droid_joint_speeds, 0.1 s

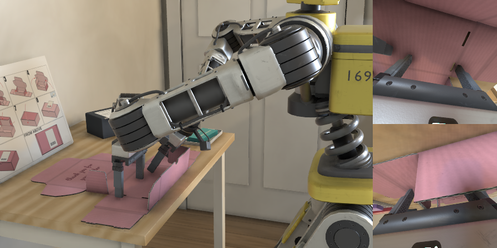R joints 85 30 -123 113 31 -65 108, 450 -109 22, 57 0 -82, -1 100 0, 110. L joints 65 19 -84 83 63 -83 65, 468 49 15, 8 0 -100, -1 100 0, 109. Torso joints 385. Base. Camera -73 1049 510, 34 -90 -29, -94 -35 -3

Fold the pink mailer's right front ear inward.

[-0.11, -0.03, -0.01, -0.13, -0.09, 0.06, 0.00, 0.00, 0.11, 0.11, 0.11, 0.23, 0.10, -0.20, 0.13, 0.00, 0.000, 0.000, 0.000, 0.00]
